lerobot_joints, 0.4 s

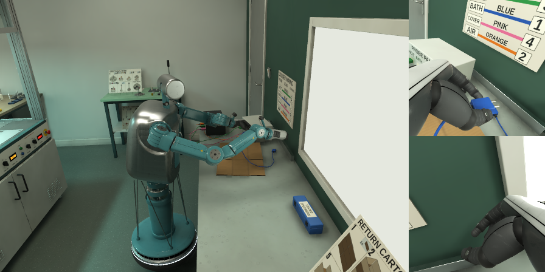R joints 77 8 -38 60 37 -47 73, 782 -26 181, 31 79 -53, 93 -37 0, 13, tips 15 27 125, 15 66 126, 6 43 74. L joints 76 19 -66 111 2 -112 144, 622 97 173, 77 -29 -57, -35 -94 0, 10, tips 17 -30 124, 16 -64 126, 7 -45 62. Torso joints 203. Base. Camera 398 -1588 867, -4 92 -39, 100 2 -5
{"right_j1.pos": 77.1, "right_j2.pos": 8.0, "right_j3.pos": -37.9, "right_j4.pos": 60.3, "right_j5.pos": 37.0, "right_j6.pos": -47.0, "right_j7.pos": 72.9, "right_grip.pos": 13, "right_thumb_x.pos": 14.7, "right_thumb_y.pos": 27.1, "right_thumb_z.pos": 124.7, "right_index_x.pos": 15.2, "right_index_y.pos": 66.1, "right_index_z.pos": 125.8, "right_middle_x.pos": 6.2, "right_middle_y.pos": 43.5, "right_middle_z.pos": 74.5, "left_j1.pos": 76.5, "left_j2.pos": 19.2, "left_j3.pos": -66.1, "left_j4.pos": 111.0, "left_j5.pos": 2.1, "left_j6.pos": -112.3, "left_j7.pos": 143.8, "left_grip.pos": 10, "left_thumb_x.pos": 16.9, "left_thumb_y.pos": -30.1, "left_thumb_z.pos": 124.4, "left_index_x.pos": 15.7, "left_index_y.pos": -64.4, "left_index_z.pos": 125.8, "left_middle_x.pos": 6.9, "left_middle_y.pos": -45.0, "left_middle_z.pos": 62.4, "t1.pos": 203.0, "forward.pos": 0.0, "left.pos": 0.0, "turn_left.pos": 0.0}

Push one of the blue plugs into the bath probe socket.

{"right_j1.pos": 77.0, "right_j2.pos": 8.1, "right_j3.pos": -37.9, "right_j4.pos": 60.5, "right_j5.pos": 36.9, "right_j6.pos": -47.0, "right_j7.pos": 73.0, "right_grip.pos": 14, "right_thumb_x.pos": 14.7, "right_thumb_y.pos": 26.8, "right_thumb_z.pos": 124.8, "right_index_x.pos": 15.1, "right_index_y.pos": 66.3, "right_index_z.pos": 125.9, "right_middle_x.pos": 6.1, "right_middle_y.pos": 43.5, "right_middle_z.pos": 74.6, "left_j1.pos": 76.5, "left_j2.pos": 19.2, "left_j3.pos": -66.2, "left_j4.pos": 110.9, "left_j5.pos": 2.0, "left_j6.pos": -112.4, "left_j7.pos": 143.8, "left_grip.pos": 0, "left_thumb_x.pos": 19.0, "left_thumb_y.pos": -47.1, "left_thumb_z.pos": 119.4, "left_index_x.pos": 18.0, "left_index_y.pos": -47.2, "left_index_z.pos": 120.7, "left_middle_x.pos": 6.8, "left_middle_y.pos": -44.8, "left_middle_z.pos": 62.7, "t1.pos": 203.0, "forward.pos": 2.5, "left.pos": -12.4, "turn_left.pos": 13.9}
